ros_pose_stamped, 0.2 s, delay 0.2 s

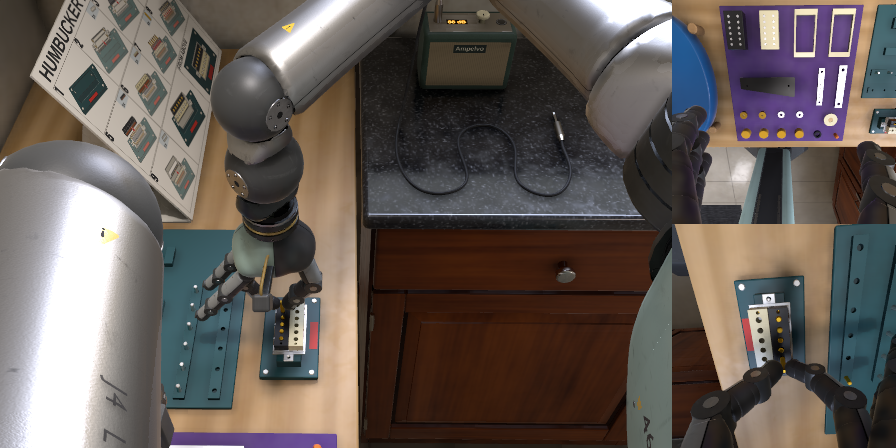R 431 -345 58, 0 -2 -100, 100 9 0, 1, tips 0 -10 145, 23 93 137, 0 8 147, -23 90 139. L 485 -28 256, 0 0 -100, 0 -100 0, 126, tips 0 76 145, 23 -74 147, 0 -74 147, -23 -74 147. Base. Camera 311 150 769, 7 -66 -75, -100 -10 0
right_pose: {position: {x: 0.4309, y: -0.3454, z: 0.0577}, orientation: {x: 0.673, y: 0.739, z: -0.008, w: 0.006}}
right_gripper: {position: 0.0007}
right_thumb: {thumb_x: 0.0000, thumb_y: -0.0101, thumb_z: 0.1449}
right_index: {index_x: 0.0230, index_y: 0.0931, index_z: 0.1372}
right_middle: {middle_x: 0.0000, middle_y: 0.0083, middle_z: 0.1469}
right_ring: {ring_x: -0.0230, ring_y: 0.0902, ring_z: 0.1392}
left_pose: {position: {x: 0.4849, y: -0.0276, z: 0.2561}, orientation: {x: -1.000, y: 0.000, z: 0.001, w: 0.001}}
left_gripper: {position: 0.1261}
left_thumb: {thumb_x: 0.0000, thumb_y: 0.0757, thumb_z: 0.1449}
left_index: {index_x: 0.0230, index_y: -0.0741, index_z: 0.1465}
left_middle: {middle_x: 0.0000, middle_y: -0.0741, middle_z: 0.1465}
left_ring: {ring_x: -0.0230, ring_y: -0.0741, ring_z: 0.1465}
base: {forward: 0.0000, left: 0.0000, turn_left: 0.000}

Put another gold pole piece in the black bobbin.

right_pose: {position: {x: 0.4306, y: -0.3458, z: 0.0540}, orientation: {x: 0.673, y: 0.739, z: -0.008, w: 0.006}}
right_gripper: {position: 0.0000}
right_thumb: {thumb_x: 0.0000, thumb_y: -0.0053, thumb_z: 0.1432}
right_index: {index_x: 0.0230, index_y: 0.0935, index_z: 0.1371}
right_middle: {middle_x: 0.0000, middle_y: 0.0001, middle_z: 0.1435}
right_ring: {ring_x: -0.0230, ring_y: 0.0938, ring_z: 0.1364}
left_pose: {position: {x: 0.4849, y: -0.0277, z: 0.2561}, orientation: {x: -1.000, y: 0.000, z: 0.001, w: 0.001}}
base: {forward: -0.0001, left: 0.0001, turn_left: 0.000}
